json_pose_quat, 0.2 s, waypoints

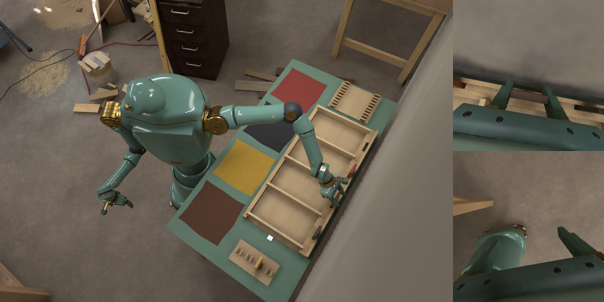R 342 -329 722, 0 0 -100, 0 -100 0, 110. L 267 805 923, 29 55 -78, 88 -47 1, 55. Base. Camera 793 481 2396, -44 -14 -89, -12 99 -9
{"right": {"position": [0.342, -0.329, 0.722], "rotation": [0.000, -1.000, 0.000, 0.000], "gripper": 0.110}, "left": {"position": [0.267, 0.805, 0.923], "rotation": [0.167, -0.809, -0.488, -0.283], "gripper": 0.055}, "base": [0.000, 0.000, 0.000]}

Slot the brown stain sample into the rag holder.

{"left": {"position": [0.268, 0.807, 0.919], "gripper": 0.045}}
